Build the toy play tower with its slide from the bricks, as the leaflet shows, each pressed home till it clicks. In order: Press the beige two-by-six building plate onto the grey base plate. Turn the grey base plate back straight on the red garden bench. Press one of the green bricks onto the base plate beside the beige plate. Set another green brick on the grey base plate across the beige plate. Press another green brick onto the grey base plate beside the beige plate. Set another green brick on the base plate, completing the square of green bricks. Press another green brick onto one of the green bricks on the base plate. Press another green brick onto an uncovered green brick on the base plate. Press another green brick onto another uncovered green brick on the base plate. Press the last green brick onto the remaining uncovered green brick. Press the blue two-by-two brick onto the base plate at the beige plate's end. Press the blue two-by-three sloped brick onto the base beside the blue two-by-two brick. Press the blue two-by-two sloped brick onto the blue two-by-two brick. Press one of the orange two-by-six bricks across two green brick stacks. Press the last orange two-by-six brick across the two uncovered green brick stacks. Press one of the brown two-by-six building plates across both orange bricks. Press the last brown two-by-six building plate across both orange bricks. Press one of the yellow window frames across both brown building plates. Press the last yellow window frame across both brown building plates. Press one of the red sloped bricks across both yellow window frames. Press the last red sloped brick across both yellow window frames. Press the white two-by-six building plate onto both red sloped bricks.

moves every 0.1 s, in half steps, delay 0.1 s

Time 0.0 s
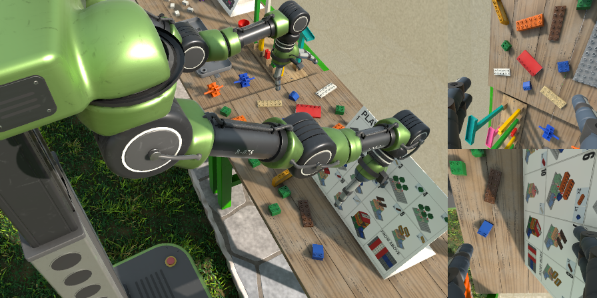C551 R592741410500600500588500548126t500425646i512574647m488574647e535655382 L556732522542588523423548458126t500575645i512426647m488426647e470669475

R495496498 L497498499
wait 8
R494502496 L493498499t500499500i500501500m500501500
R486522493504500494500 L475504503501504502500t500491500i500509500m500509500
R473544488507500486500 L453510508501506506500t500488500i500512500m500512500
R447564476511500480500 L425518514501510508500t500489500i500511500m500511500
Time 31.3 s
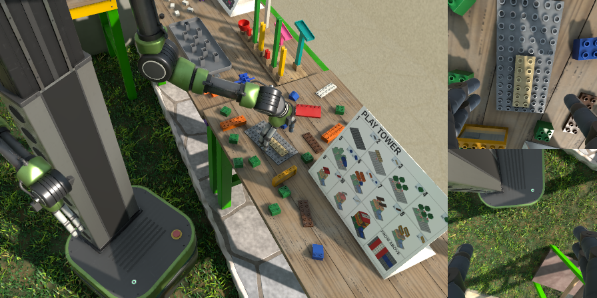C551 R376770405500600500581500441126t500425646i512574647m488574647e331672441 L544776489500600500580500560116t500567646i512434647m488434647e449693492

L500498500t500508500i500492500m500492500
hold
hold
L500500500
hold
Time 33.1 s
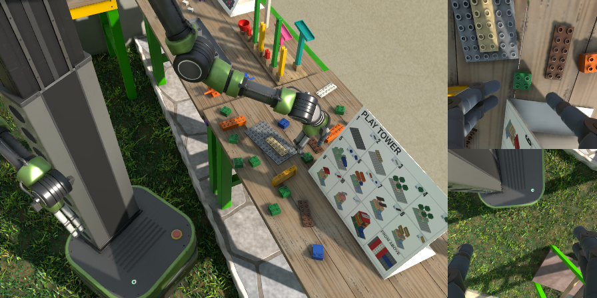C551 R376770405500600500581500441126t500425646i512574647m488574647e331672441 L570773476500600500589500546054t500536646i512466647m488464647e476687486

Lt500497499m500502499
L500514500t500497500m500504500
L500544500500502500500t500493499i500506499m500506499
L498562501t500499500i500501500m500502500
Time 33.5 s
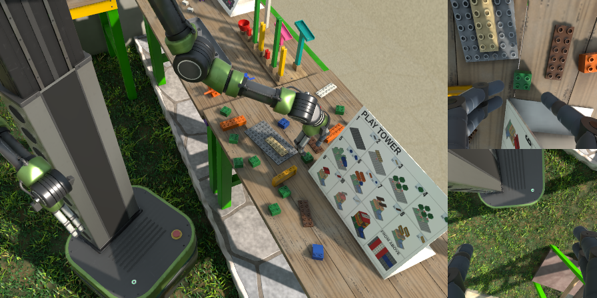C551 R376770405500600500581500441126t500425646i512574647m488574647e331672441 L570775476500600500589500546047t500532645i512468647m488468647e477687485

L498564501
L498550501
L498532501
L497514499
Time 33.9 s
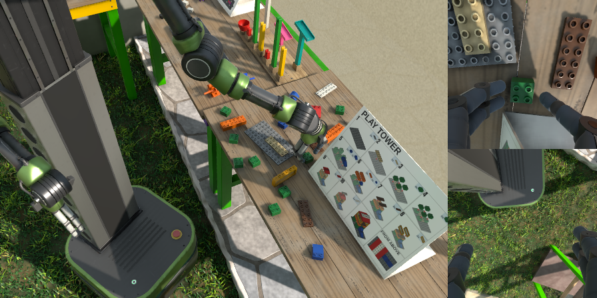C551 R376770405500600500581500441126t500425646i512574647m488574647e331672441 L571785476500600500589500546045t500531645i512470647m488470646e484684484

L497504499
hold
hold
hold
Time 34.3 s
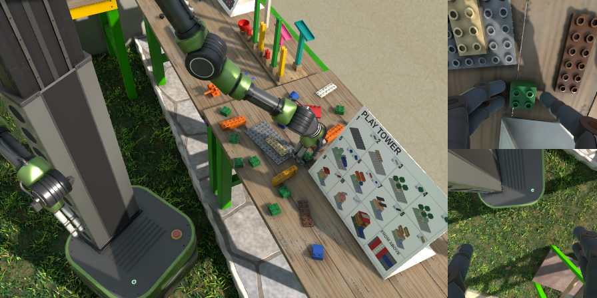C551 R376770405500600500581500441126t500425646i512574647m488574647e331672441 L570787476500600500589500546045t500532645i512470647m488470646e484683484

Lt500492500i500509500m500508500
L498498501t500488500i500512500m500512500
Lt500494500i500504500m500505500
Lt500492497i500507498m500507498
Lt500482492i500515494m500514495
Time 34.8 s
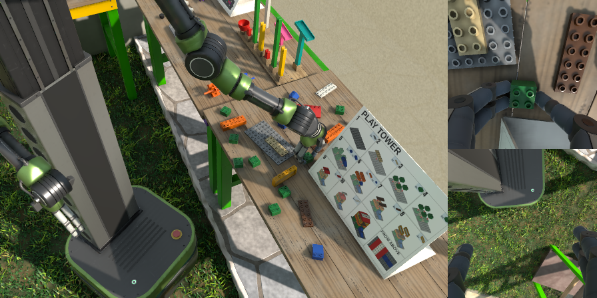C551 R376770405500600500581500441126t500425646i512574647m488574647e331672441 L570787476500600500589500546030t500524646i512477647m488477647e484683484

Lt500472486i500524490m500523491
Lt500472487i500524491m500523491
Lt500474488m500524491
hold
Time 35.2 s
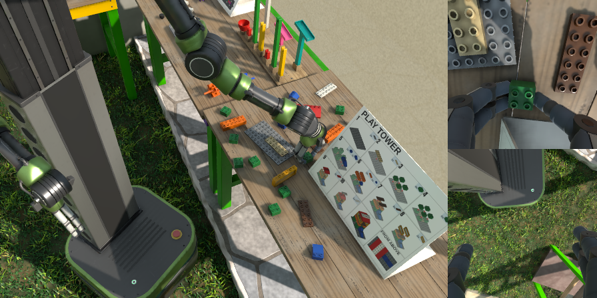C551 R376770405500600500581500441126t500425646i512574647m488574647e331672441 L570787476500600500589500546025t500520643i512478646m488478646e484683484

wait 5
L498492501
L498486501
L496476502
L496468500
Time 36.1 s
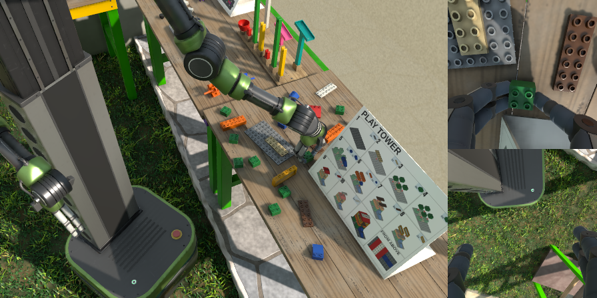C551 R376770405500600500581500441126t500425646i512574647m488574647e331672441 L570785476500600500589500546025t500520643i512478646m488478646e482684484

L494454501500494500500
L490444502500486500500
L474444510498464501500
L458450514498442501500
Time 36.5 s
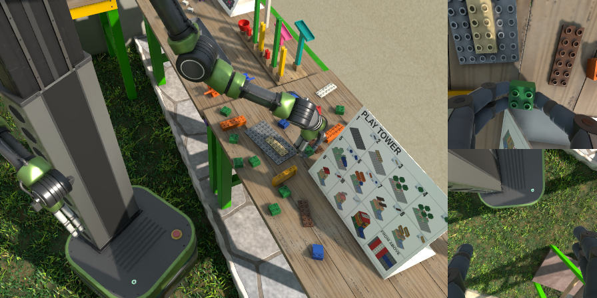C551 R376770405500600500581500441126t500425646i512574647m488574647e331672441 L569776476500600500584500554025t500520643i512478646m488478646e476687485

L441464520497422499500
L430478525497410499500
L423490528498402501500
L423496528498400501500
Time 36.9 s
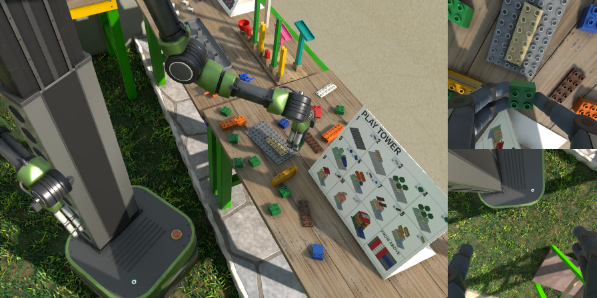C551 R376770405500600500581500441126t500425646i512574647m488574647e331672441 L557771481502600498545501589025t500520643i512478646m488478646e468690487

L421500529498400501500
L421502529496402502500
L421506529497402503500
L425512527495404504500
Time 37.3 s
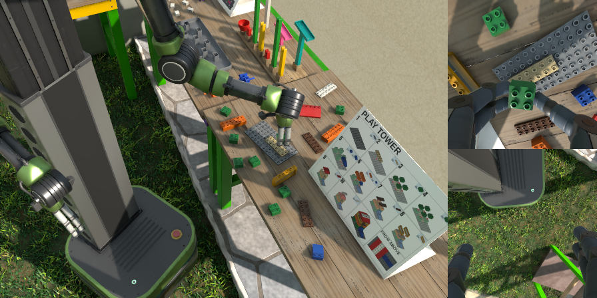C551 R376770405500600500581500441126t500425646i512574647m488574647e331672441 L543771486503600497485503599025t500520643i512478646m488478646e463691489

L434524523497414503500
L447536519497430503500t500475489i500525490m500524490
L466542513499456503500
L481542506498478501500
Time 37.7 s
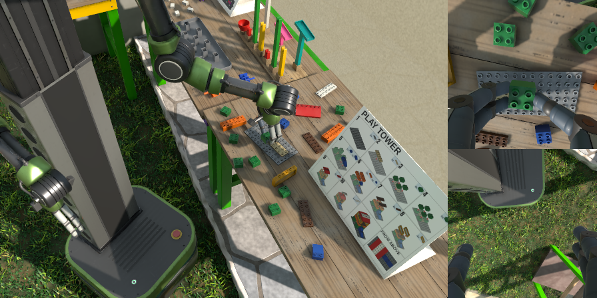C551 R376770405500600500581500441126t500425646i512574647m488574647e331672441 L533777490503600497442504582025t500520643i512478646m488478646e462691490

L492528501
hold
hold
hold
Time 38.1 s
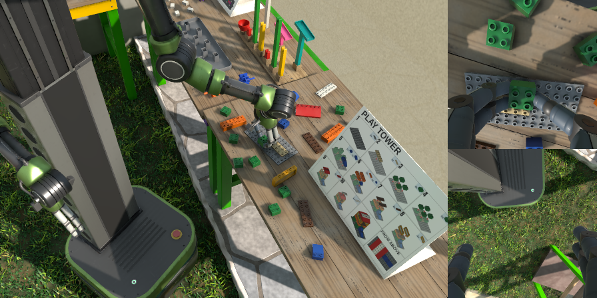C551 R376770405500600500581500441126t500425646i512574647m488574647e331672441 L532781490503600496440505580025t500520643i512478646m488478646e462691490

L501508502502498499500
L502518505503496501500
L504520505
L503514503
L500510500
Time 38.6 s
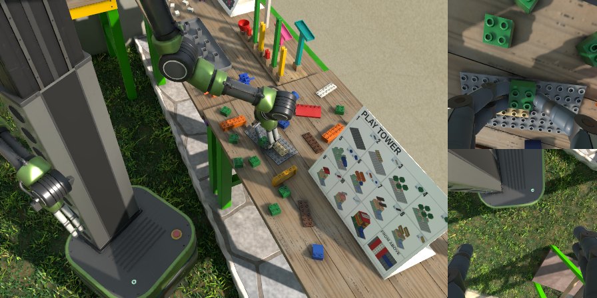C551 R376770405500600500581500441126t500425646i512574647m488574647e331672441 L533783491502600498438503579025t500520643i512478646m488478646e465691490

L500506500
L498506501
L498506501
L498510501
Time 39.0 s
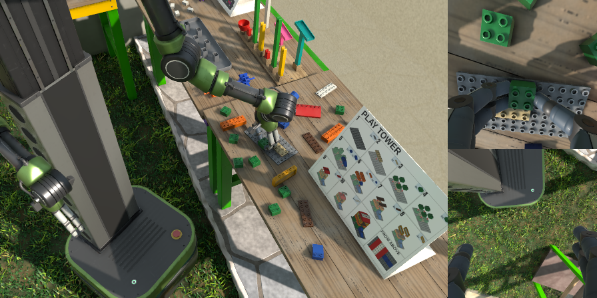C551 R376770405500600500581500441126t500425646i512574647m488574647e331672441 L533785491502600498439503579025t500520643i512478646m488478646e466690490

L496516500
L494522501
L494526501500500500500
Lt500473487i500523491m500522492
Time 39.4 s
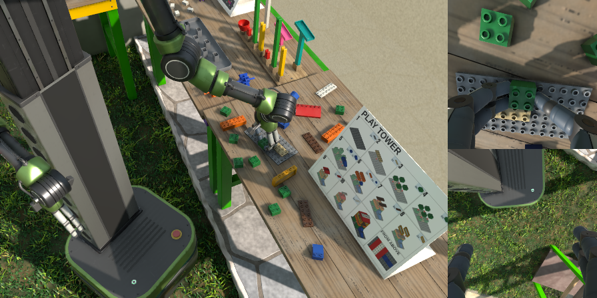C551 R375770405500600500581500441126t500425646i512574647m488574647e331672441 L533785491504600498439504579025t500521643i512479646m488479645e466690490

hold
L496516502
L496508502
hold
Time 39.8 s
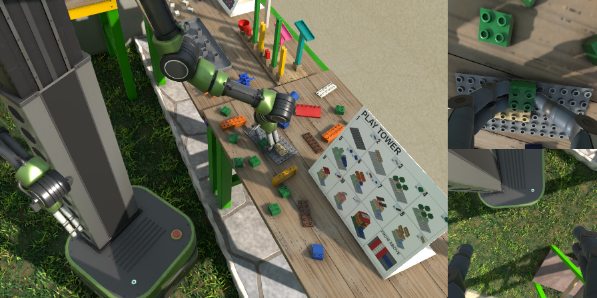C551 R375771405500600500581500441126t500425646i512574647m488574647e331672441 L533785491504600498439504579025t500520643i512479646m488478645e466691490

L498508501
hold
hold
L496512502499500503500
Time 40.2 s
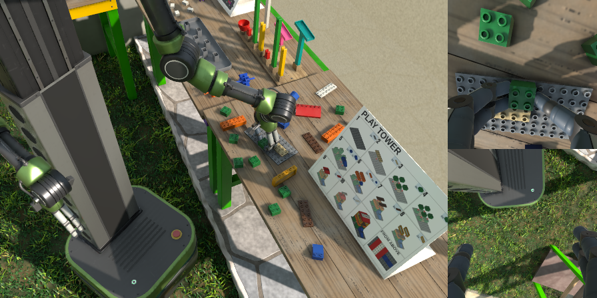C551 R376770405500600500581500441126t500425646i512574647m488574647e331672441 L533785491504600497439504579025t500520643i512479646m488478645e466691490

L496518502498500505500
L494526501
L494532501
L492534501
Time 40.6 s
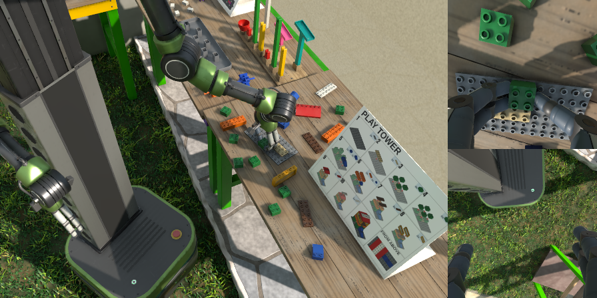C551 R375770405500600500581500441126t500425646i512574647m488574647e331672441 L533786491503600497439505579025t500520643i512479646m488478644e467690490

L494532501
L496522502
L496512502
L498510501
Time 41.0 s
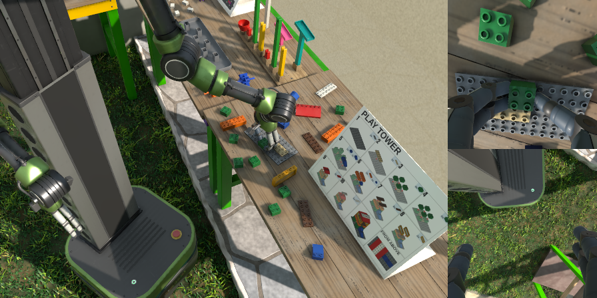C551 R375771405500600500581500441126t500425646i512574647m488574647e331672441 L533786491503600497439505579025t500520642i512479646m488478644e466690490

hold
hold
L496510502
hold
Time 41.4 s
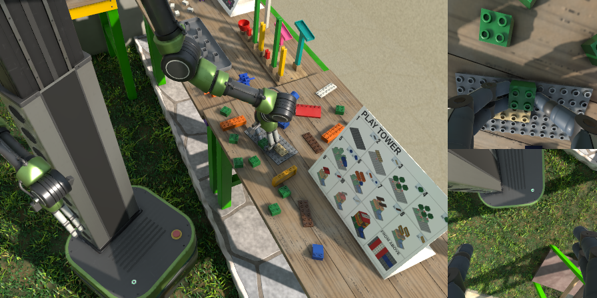C551 R376770405500600500581500441126t500425646i512574647m488574647e331672441 L533785491503600497439504579025t500520643i512479646m488478644e466690490

hold
L496512502499500503500
L496516502
L495524502
L494532501500500504500
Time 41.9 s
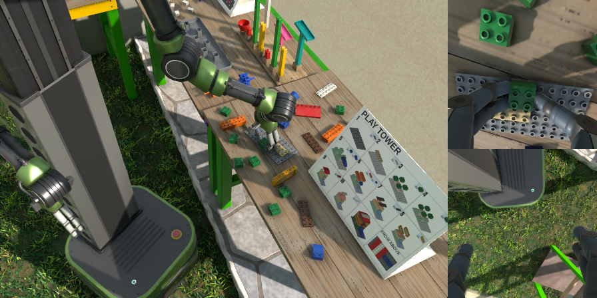C551 R375770405500600500581500441126t500425646i512574647m488574647e331672441 L533786491503600496439505579025t500520643i512479646m488478644e466690490

L492538501
L492544501
L490546502498500505500
L492544501
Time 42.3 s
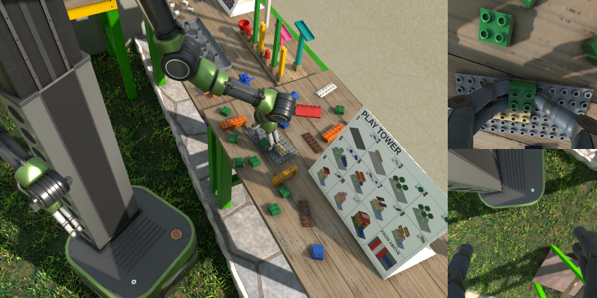C551 R375771405501600500581500441126t500425646i512574647m488574647e331672441 L533786491504600496439505579025t500520642i512478645m488478644e467690490

L492536501
L494526501
L496518502
L496514502
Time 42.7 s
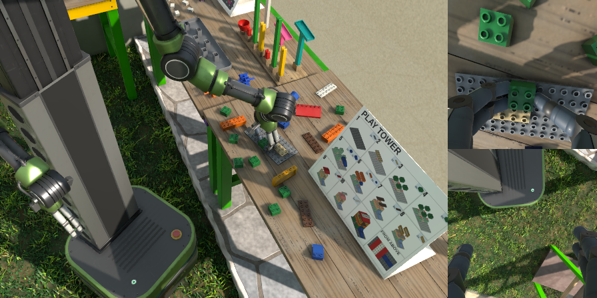C551 R375771405500600500581500441126t500425646i512574647m488574647e330673440 L533786491503600496439505579025t500520642i512478645m488478644e467690490

L496512502
hold
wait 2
L496514502499500503500
L496516502497500503500
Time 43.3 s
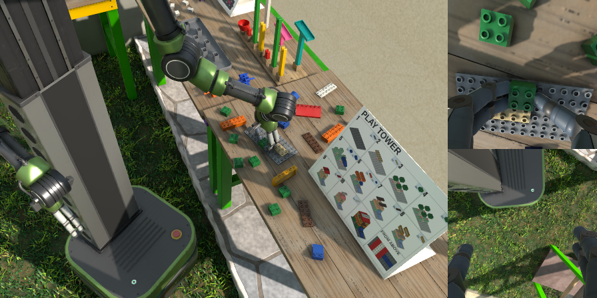C551 R376770405500600500581500441126t500425646i512574647m488574647e331672441 L533786491502600495439505579025t500520642i512478646m488478644e466690490

L496522502
L495528502
L494534501
L492542501
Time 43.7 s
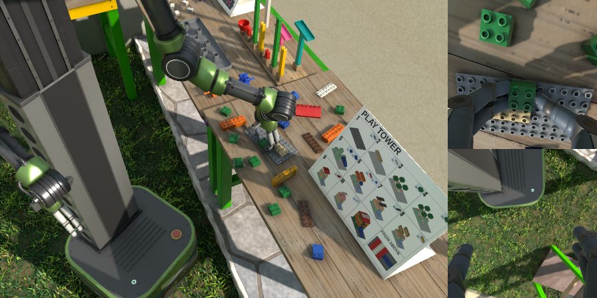C551 R375770405500600500581500441126t500425646i512574647m488574647e331672441 L533786491503600494439506579025t500520642i512478646m488478644e467690490

L492548501
L490552502
L490554502
L492552501
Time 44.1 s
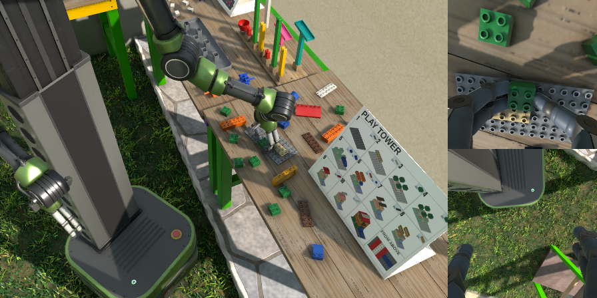C551 R375771405501600500581500441126t500425646i512574647m488574647e331672440 L533786491504600495439506579025t500519641i512478645m488477643e467690490

L494542501t500475490m500523494
L496530500
L496522500
L498516501
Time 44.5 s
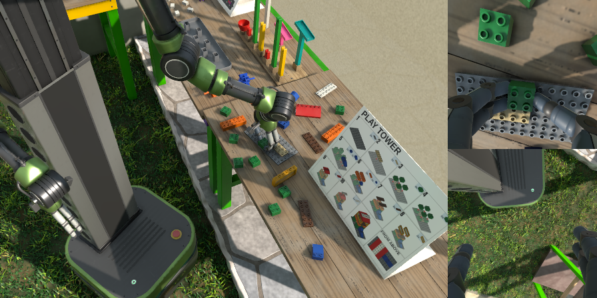C551 R375771405500600500581500441126t500425646i512574647m488574647e330673440 L533786491503600495439506579025t500520641i512478645m488477643e467690490

hold
hold
L498516501
hold
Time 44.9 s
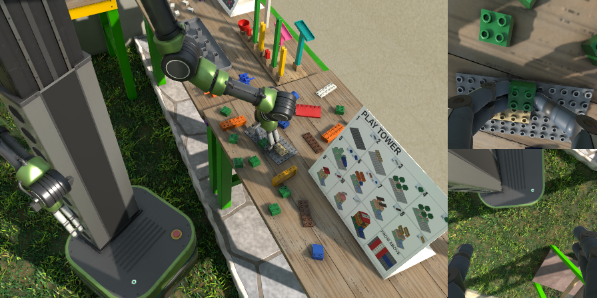C551 R375770405500600500581500441126t500425646i512574647m488574647e331672441 L533786491502600494439506579025t500520642i512478645m488478644e467690490

hold
L498514501t500480493i500518494m500517496
L498510501t500493498i500506498m500506499
L498500501501500502500t500501500i500499500m500499500
L498490501500500500500t500502500i500498500m500498500
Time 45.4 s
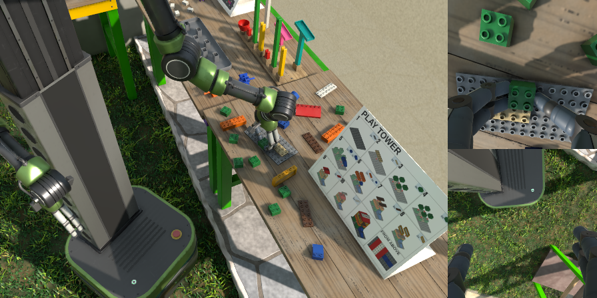C551 R376770405500600500581500441126t500425646i512574647m488574647e331672441 L533785491502600495439506579027t500521642i512477646m488477644e466690490

L498476501t500502500i500498500m500498500
L500462500i500499500
L497456499
L496458500t500502501i500497500m500499501
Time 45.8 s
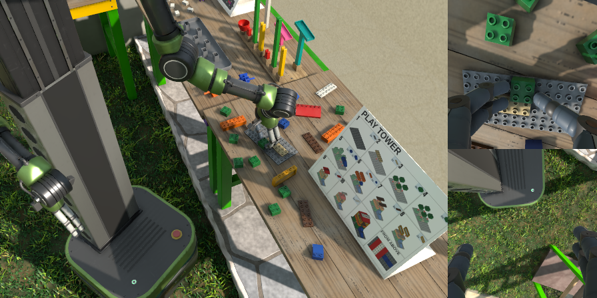C551 R376770405500600500581500441126t500425646i512574647m488574647e331672441 L533780491502600494439506579031t500523642i512475646m488475644e463691491

L497472499t500504502m500498502
Lt500505503i500497501m500497502
L500498500t500505502
hold
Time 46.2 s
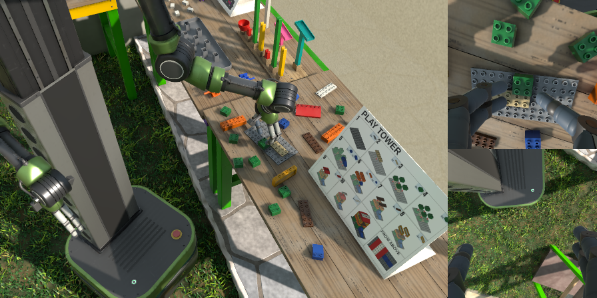C551 R376770405500600500581500441126t500425646i512574647m488574647e331672441 L533776491502600494439506579039t500528645i512472647m488472646e462691491

Li500499500m500499500
hold
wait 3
L500502500
hold
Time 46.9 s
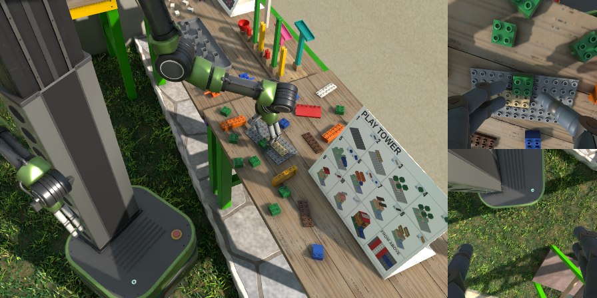C551 R376770405500600500581500441126t500425646i512574647m488574647e331672441 L533777491502600494439506579041t500529645i512471647m488471646e462691491

hold
hold
L500486496502506499500t500505500i500496500m500495500
L505474487504514500500t500513500i500488500m500487500
L512474468504524500500t500514500i500487500m500486500
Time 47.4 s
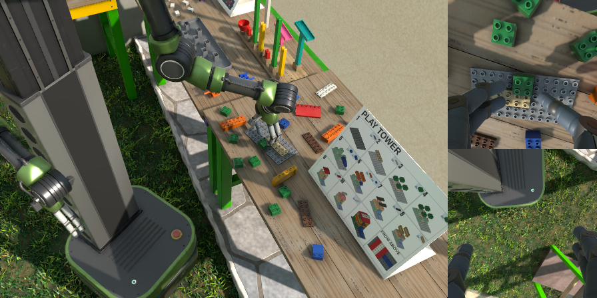C551 R376770405500600500581500441126t500425646i512574647m488574647e331672441 L533776491502600495440505580046t500532645i512469647m488469646e461692490

L518484452507532501500
L520502447508532503500
L517518455507528501500
L510530474503518501500
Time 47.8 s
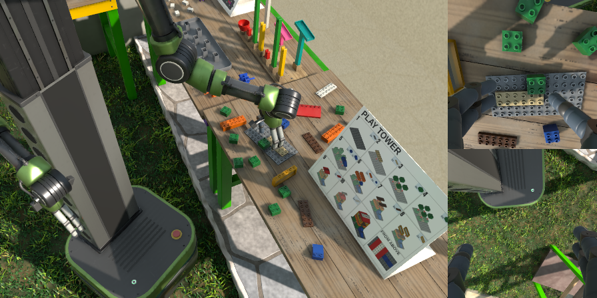C551 R376770405500600500581500441126t500425646i512574647m488574647e331672441 L536774483501600499456501590069t500544645i512458647m488457646e465691487

L504536489
L499530498
L498522501
L498522501500500500500
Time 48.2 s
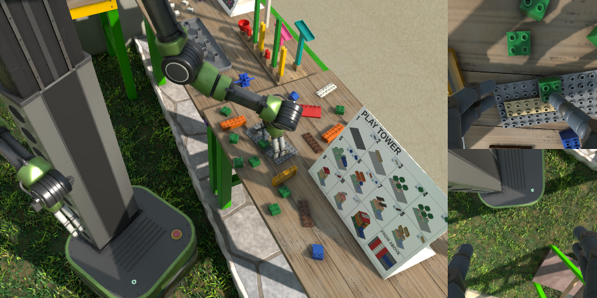C551 R376770405500600500581500441126t500425646i512574647m488574647e331672441 L537779480500600500461500592070t500544645i512458647m488457646e468690486

L496526502
L494526501
L492528501
L492534501
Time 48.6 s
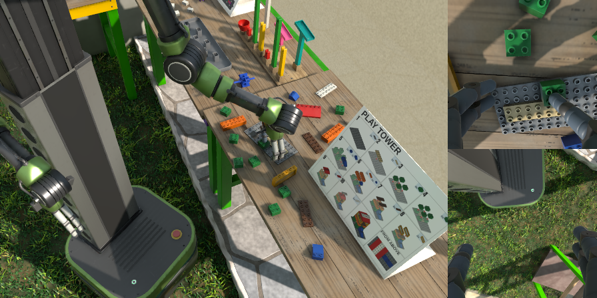C551 R376770405500600500581500441126t500425646i512574647m488574647e331672441 L537782480500600501461499592070t500544644i512458647m488457646e470689485

L490540502t500500502
hold
L490534502
L493516503t500500503
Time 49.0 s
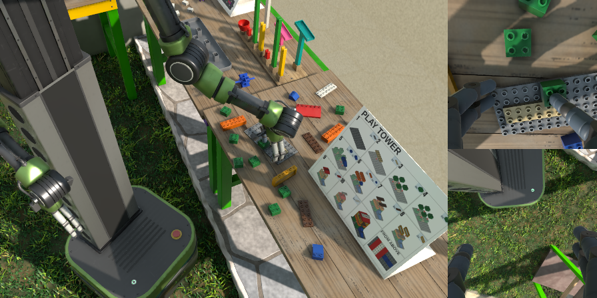C551 R375771405500600500581500441126t500425646i512574647m488574647e331672441 L537783480499600505461495592070t500545644i512458647m488457646e472688484

L497492503
L497470503t500499503
L497454503
L498458501t500499500
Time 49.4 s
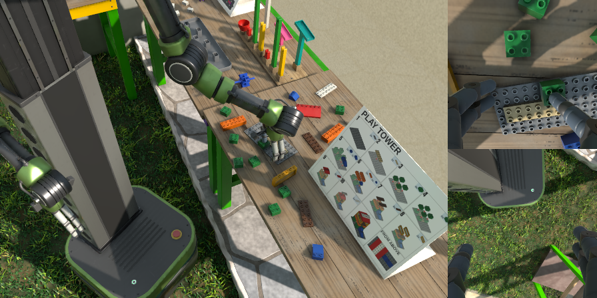C551 R376770405500600500581500441126t500425646i512574647m488574647e331673441 L537780480499600502461498592070t500544647i512458647m488457646e468690486

L496476500t500500499
Lt500500498
hold
hold
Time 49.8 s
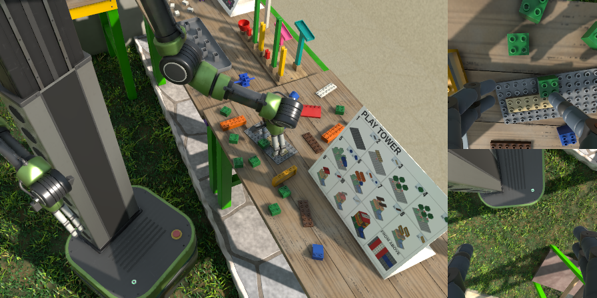C551 R376770405500600500581500441126t500425646i512574647m488574647e331672441 L537775480500600500461500592069t500544646i512458647m488457646e466690487

hold
hold
L502490490500514500500t500508500i500492500m500492500
L505482478500530500500i500491500
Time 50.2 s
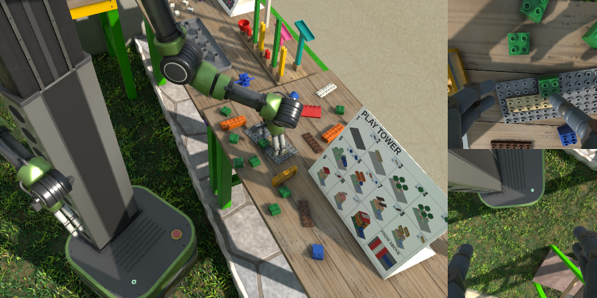C551 R376770405500600500581500441126t500425646i512574647m488574647e331672441 L537776480500600500462500592070t500544645i512457647m488457646e466690486

L510482458500550500500t500507500i500493500
L514486443500564500500
L518492428500576500500
L521496420499584498500
